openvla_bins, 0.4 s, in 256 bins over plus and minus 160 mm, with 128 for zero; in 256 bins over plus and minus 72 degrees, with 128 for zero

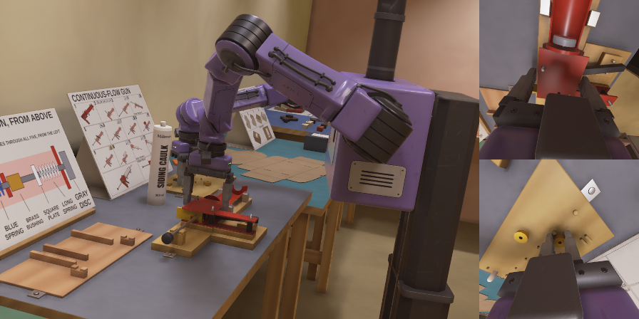R -164 65 1862, -11 97 22, -78 5 -62, 23. L -82 106 1500, -11 97 22, 95 17 -25, 87. Base. Camera 492, 12 -97 -21

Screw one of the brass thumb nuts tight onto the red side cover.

129 120 126 128 128 127 41 129 122 126 128 128 128 237 128 128 128
